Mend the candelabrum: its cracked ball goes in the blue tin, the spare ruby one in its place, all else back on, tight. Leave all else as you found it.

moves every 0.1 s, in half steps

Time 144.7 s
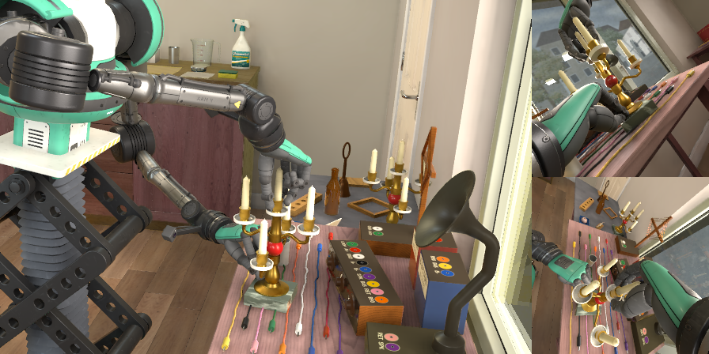C519 R508611535500600499563501577027t515526624i524568625m507567625r490541565l479540559e430545465 L502653544553564445456577546000t513454622i523452625m505449626r490457556l478459551e420620649

R501500497501406502500
R502500499501392502500 L500502500
R501500502500386500500
R501500504502386499500
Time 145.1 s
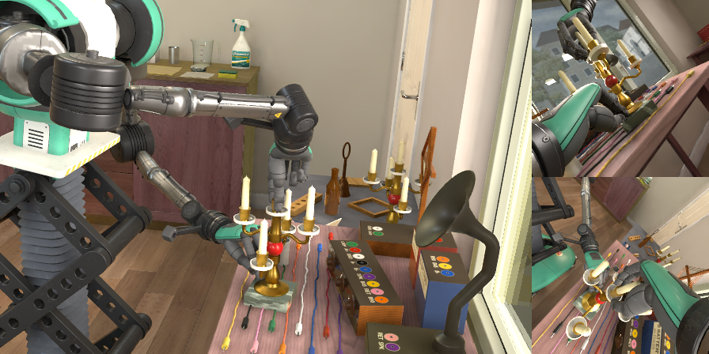C519 R508611535500600499489501599027t515526624i524568625m507567625r490540566l478539560e441551472 L502653544553564445456577546000t513454622i523452625m505449626r490457556l478459551e420620649

R501500502500386500500e579506575
R501500502498388501500e574492581
R503498501498404501500
R502500499498424501500e542490558
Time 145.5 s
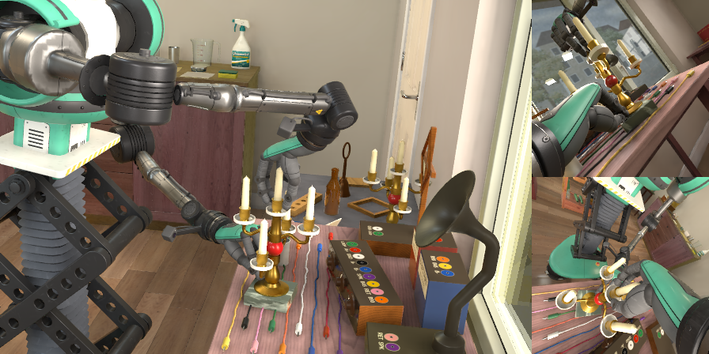C519 R508610535500600501424500565027t515526624i524568625m507567625r490540566l478539560e456552487 L502653544553564445456577546000t513454622i523452625m505449626r490457556l478459551e420620649

R501500497498456501500
hold
R499500498497498499500
hold
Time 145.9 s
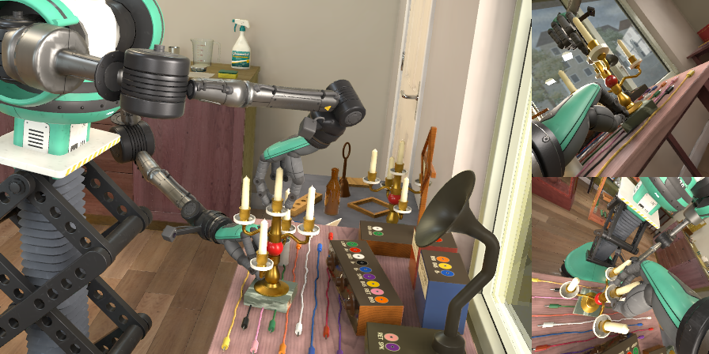C519 R508610535500600500413500549027t515526624i524568625m507567625r490540566l478539560e458551491 L502653544553564445456577546000t513454622i523452625m505449626r490457556l478459551e420620649

hold
R502502499498502501500t500503500i499498500m500497500
R503502501498504501500t500505500i499496500m500495500
R501502502500506500500m500495500
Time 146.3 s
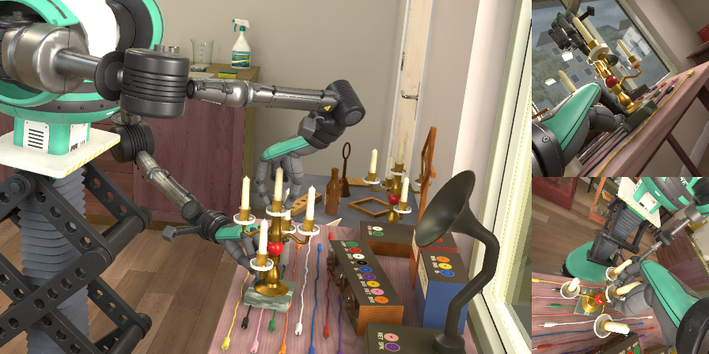C519 R509610535500600499413501550022t515528624i524566625m507564626r490540566l478539560e459551491 L502653544553564445456577546000t513454622i523452625m505449626r490457556l478459551e420620649

R500500500500512500500t500504500i500496500m500494500
R499500498500532500500t500504500i500496500m500494500
R499500498500556500500t500504500i500496500m500499499
R499500498500582500500t501503499i500499500m499497498e453498439
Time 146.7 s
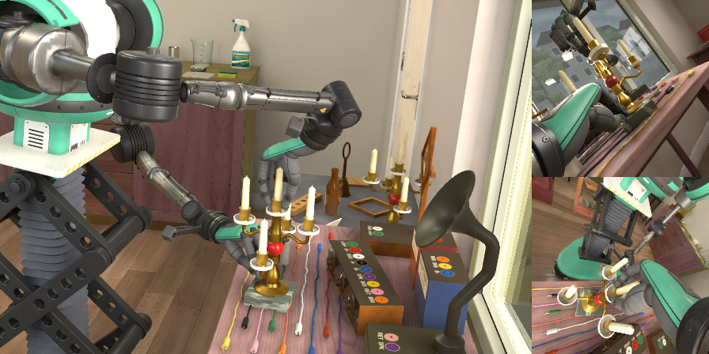C519 R508611535500600499426501567016t515531625i524562625m507561626r490540566l478539560e455552487 L502653544553564444456577546000t513454622i523452625m505449626r490457556l478459551e420620649

R501500497500602500500t501508497i500498499m499495497r500501498l501501498
R499500498502612499500t502513496i499495498m499492497r500500497
R499500498501616497500i499494498m500492497r500500497l501500497e417488426
R499498498501616497500t501512496i499494498m500492497r500500497l501500497
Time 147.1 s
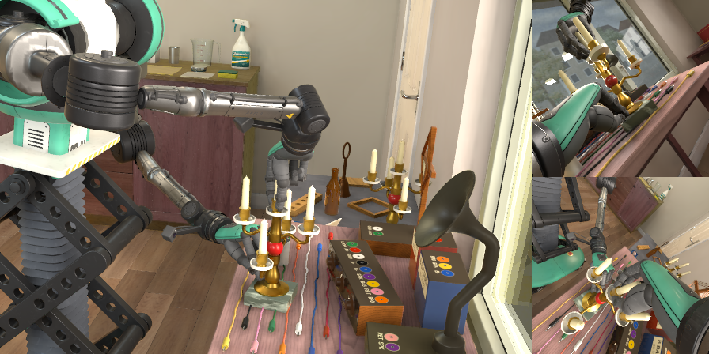C519 R508611535500600498492502600013t515533624i524562625m506560625r490540563l479540557e441550472 L502653544553564445456577546000t513454622i523452625m505449626r490457556l478459551e420620650

R497498499502612499500t501512496r500500497e430466451
R498498501502600499500t500512496i499493498r500500497l500500498
R499498503502588499500r500500497l500500498e465460482
R499498503499580498500
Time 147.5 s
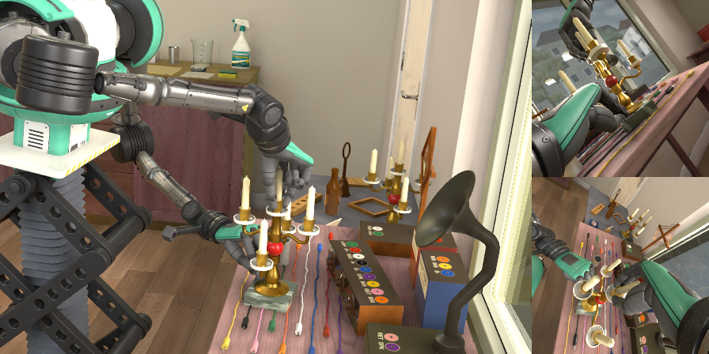C519 R508611535499600499560501580013t515533624i524562625m506560625r490540560l479539554e430544465 L502653544553564445456577546000t513454622i523452625m505449626r490457556l478459551e420620649

R499498503499576498500r500501497l500501498e491468499
R499500503500576500500
R499500503500578500500
R499498503500588500500i499495498r500501499l500501499e526496515
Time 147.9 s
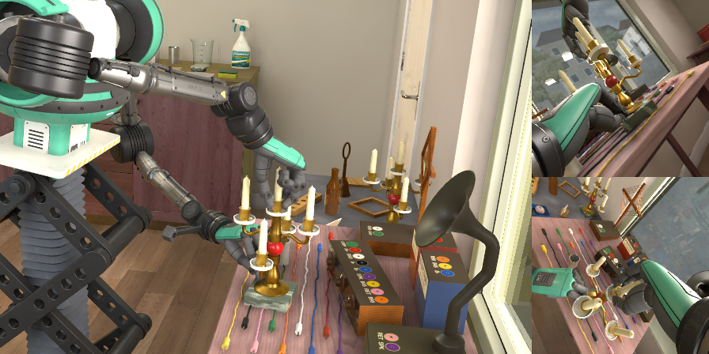C519 R508611535499600499593501538013t514533624i524561625m506560625r490541557l479540552e430539465 L502653544553564445456577546000t513454622i523452625m505449626r490457556l478459551e420620649

R499498504500598500500
R501498504499606498500e564496542
R501498504497612499500r499501499l500501499
R501498502498614501500e583500570
